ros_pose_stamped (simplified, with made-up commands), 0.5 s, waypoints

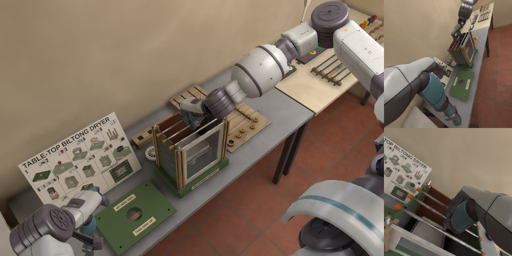R 680 7 265, 10 -2 -100, 100 -2 10, 2, tips 21 44 153, 29 67 154, 6 67 154. L 458 519 427, 0 0 -100, -71 71 0, 119, tips 22 14 152, 30 -130 154, 6 -130 154. Base. Camera 11 572 1241, 50 -43 -75, -65 -76 0
right_pose: {position: {x: 0.6802, y: 0.0075, z: 0.2649}, orientation: {x: 0.714, y: 0.698, z: 0.027, w: 0.042}}
right_gripper: {position: 0.0024}
right_thumb: {thumb_x: 0.0205, thumb_y: 0.0443, thumb_z: 0.1529}
right_index: {index_x: 0.0292, index_y: 0.0669, index_z: 0.1539}
right_middle: {middle_x: 0.0056, middle_y: 0.0672, middle_z: 0.1542}
left_pose: {position: {x: 0.4577, y: 0.5189, z: 0.4269}, orientation: {x: 0.384, y: -0.923, z: 0.002, w: 0.002}}
left_gripper: {position: 0.1190}
left_thumb: {thumb_x: 0.0215, thumb_y: 0.0136, thumb_z: 0.1519}
left_index: {index_x: 0.0299, index_y: -0.1296, index_z: 0.1536}
left_middle: {middle_x: 0.0058, middle_y: -0.1301, middle_z: 0.1545}
base: {forward: 0.0000, left: 0.0000, turn_left: 0.000}

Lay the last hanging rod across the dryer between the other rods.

right_pose: {position: {x: 0.6803, y: 0.0074, z: 0.2641}, orientation: {x: 0.714, y: 0.698, z: 0.027, w: 0.042}}
right_gripper: {position: 0.0059}
right_thumb: {thumb_x: 0.0204, thumb_y: 0.0421, thumb_z: 0.1530}
right_index: {index_x: 0.0292, index_y: 0.0679, index_z: 0.1539}
right_middle: {middle_x: 0.0054, middle_y: 0.0693, middle_z: 0.1543}
left_pose: {position: {x: 0.4975, y: 0.4911, z: 0.3671}, orientation: {x: 0.443, y: -0.897, z: 0.002, w: 0.002}}
left_gripper: {position: 0.0918}
left_thumb: {thumb_x: 0.0218, thumb_y: -0.0034, thumb_z: 0.1530}
left_index: {index_x: 0.0298, index_y: -0.1124, index_z: 0.1548}
left_middle: {middle_x: 0.0059, middle_y: -0.1127, middle_z: 0.1544}
